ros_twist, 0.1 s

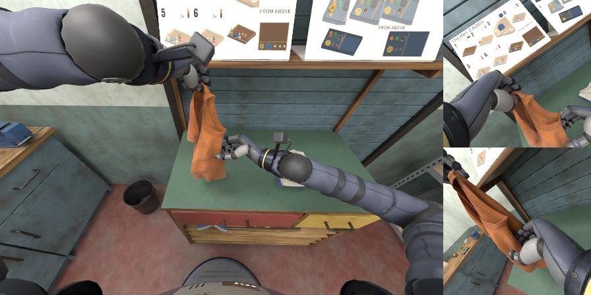R 445 7 1079, -3 95 -31, 100 3 0, 23, tips 15 28 125, 21 66 125, 4 66 125, -12 66 122, -28 68 110. L 488 47 1258, 37 -24 -90, -89 19 -42, 0, tips 16 -52 119, 24 -58 126, 4 -57 125, -12 -51 122, -28 -53 109. Base. Head 0 47. Camera 130 0 1433, 68 0 -73, 0 -100 0

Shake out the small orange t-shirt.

right_twist: {linear: {x: 0.000, y: 0.000, z: 0.000}, angular: {x: 0.00, y: 0.00, z: 0.00}}
right_gripper: {position: 0.010}
right_thumb: {thumb_x: 0.000, thumb_y: 0.000, thumb_z: 0.000}
right_index: {index_x: 0.000, index_y: 0.000, index_z: 0.000}
right_middle: {middle_x: 0.000, middle_y: -0.015, middle_z: 0.000}
right_ring: {ring_x: 0.000, ring_y: 0.000, ring_z: 0.000}
right_little: {little_x: 0.000, little_y: 0.000, little_z: 0.000}
left_twist: {linear: {x: 0.000, y: 0.000, z: 0.000}, angular: {x: 0.00, y: 0.00, z: 0.00}}
left_gripper: {position: 0.000}
left_thumb: {thumb_x: 0.000, thumb_y: 0.000, thumb_z: 0.000}
left_index: {index_x: 0.000, index_y: 0.000, index_z: 0.000}
left_middle: {middle_x: 0.000, middle_y: 0.000, middle_z: 0.000}
left_ring: {ring_x: 0.000, ring_y: 0.000, ring_z: 0.000}
left_little: {little_x: 0.000, little_y: 0.000, little_z: 0.000}
cmd_vel: {linear: {x: 0.000, y: 0.000}, angular: {z: 0.00}}
head: {pan: 0.00, tilt: 0.00}
